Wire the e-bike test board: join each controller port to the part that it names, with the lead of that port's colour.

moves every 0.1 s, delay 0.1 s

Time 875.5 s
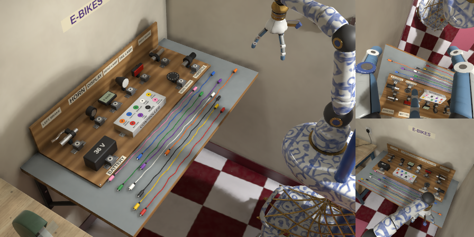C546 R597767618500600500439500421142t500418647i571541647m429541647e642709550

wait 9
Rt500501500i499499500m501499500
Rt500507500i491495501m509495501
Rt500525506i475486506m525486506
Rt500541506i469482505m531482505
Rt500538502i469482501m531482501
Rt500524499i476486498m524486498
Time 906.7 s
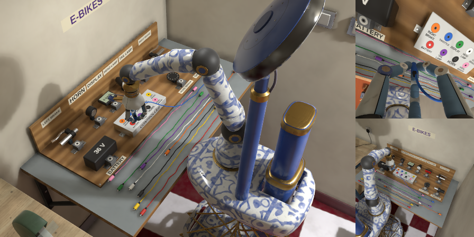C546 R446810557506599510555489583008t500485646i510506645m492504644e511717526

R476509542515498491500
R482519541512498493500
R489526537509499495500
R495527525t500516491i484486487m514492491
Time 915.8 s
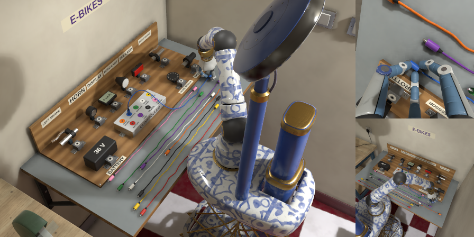C546 R535842659514596523448527419019t500483646i516509646m485509646e540733580

hold
R500502500t500498501
hold
Ri498499500m502499500
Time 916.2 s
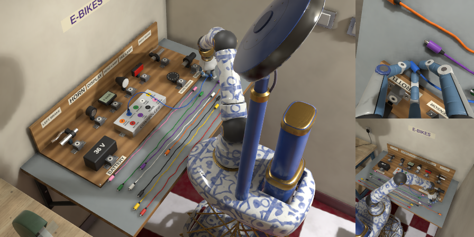C546 R535842659514596523448527419021t500481647i516509646m485509646e540734580

Rt500501500i496498500m504497500
Ri496498500
Ri496497500m504497500
Rt500503499i498498499m502499499
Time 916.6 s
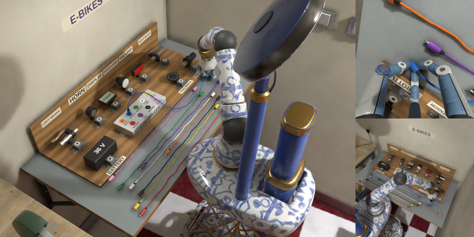C546 R535842660514596523448527419016t500481647i513508647m488507647e540734580

Rt500507497i494496496m506497496
Ri493496496
Rt500507497i492496495m506496496
Rt500507497i492495495m507496496
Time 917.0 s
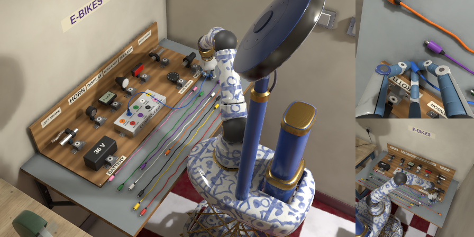C546 R535842660514596523448527419014t500482646i512507646m489506646e540734580

Rt500508497i491494495m508495496
Rt500509497i490494495m509495495
R500500500t500510496i490493494m510494494
hold
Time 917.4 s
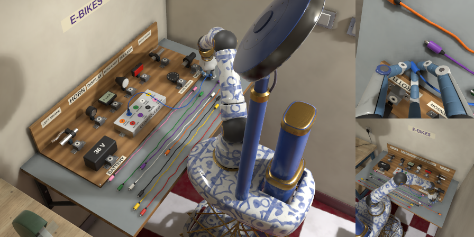C546 R535842660514596523448527419013t500483646i512507646m489506645e540734580

R500499499
R500497499
R500495500
R500495500t500506497i489495494m509496495
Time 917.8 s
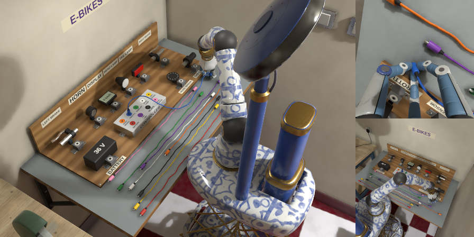C546 R535841659514596523448527419010t500485645i512506645m490504645e540733580

hold
R500498500
hold
Rm510497495
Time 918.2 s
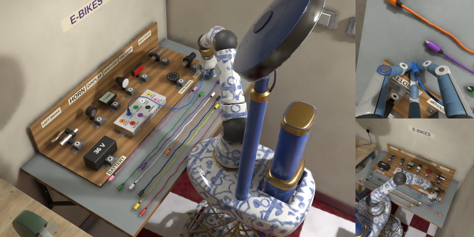C546 R535840659514596523448527419010t500485645i511506645m490504645e540733579

R500498500t500508496i487493493m512496494
R499487499t500513494i481490489m517493490
R499473498500501501500t500513493i481490487m518492489
R497464497501508504500i481490487
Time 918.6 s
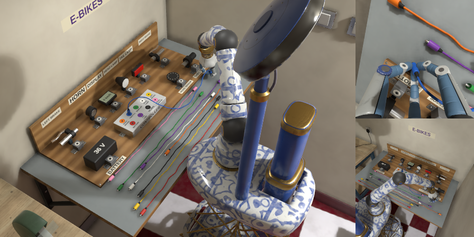C546 R535834659514596523448527419009t500486645i511506645m491505644e541730577

R496462497501516508500
R495465498501522511500
R494470498500525512500i481490487
R493473499500526512500
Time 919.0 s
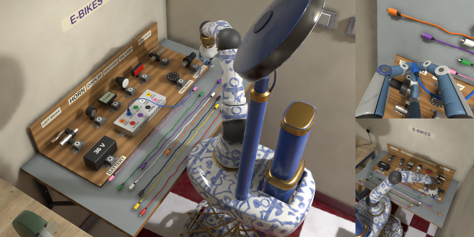C546 R532819658506597522423519439009t500486645i511507645m491505644e543725571

R492476500499526512500
R492478503498525512500
R491480505498525512500
R490484510498526512500t500512494m518493489
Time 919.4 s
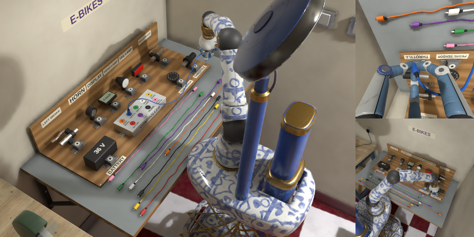C546 R528809659497598519404502473009t500486645i511507645m491505644e543724570

R489490514497526512500
R489499518496525512500
R489507518495525511500
R489514516495525511500
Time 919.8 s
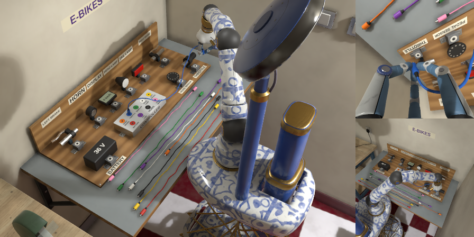C546 R523808666487598516402485512009t500486645i511507645m491505644e542730576

R490520514495525511500
R490527513494525511500i480490487m519494489
R490531510494523510500
R491530507497514506500
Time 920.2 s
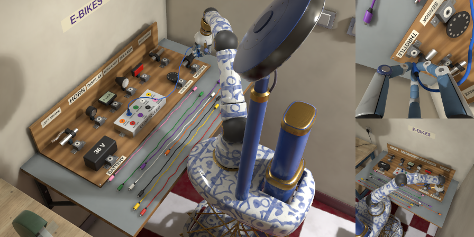C546 R518819671478597514416474548009t500486645i511507645m491505644e541738584

R493525504499505502500
R496515502
hold
R500500499501500500500
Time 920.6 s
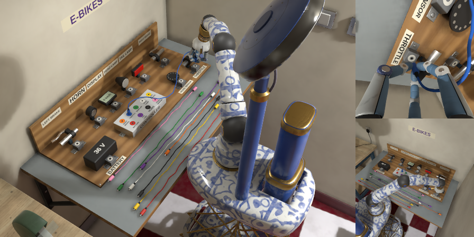C546 R516826673477596514419473552009t500486645i511507645m491505644e540741586

hold
R500499500
hold
hold
R500503500501500500500
